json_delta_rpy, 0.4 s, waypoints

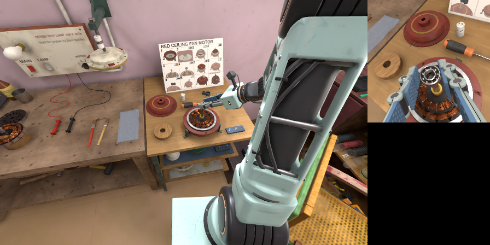R 497 11 184, 45 61 -65, 80 -59 0, 33. Base. Camera -4 132 670, 62 -2 -78, -4 -100 0

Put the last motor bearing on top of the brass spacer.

{"arm": {"position": {"x": -0.2, "y": 1.0, "z": -21.9}, "rotation": {"roll": 0.0, "pitch": 0.5, "yaw": 0.0}, "grip": 0.15}, "base": {"forward": -0.1, "left": 0.0, "turn_left": 0.0}}
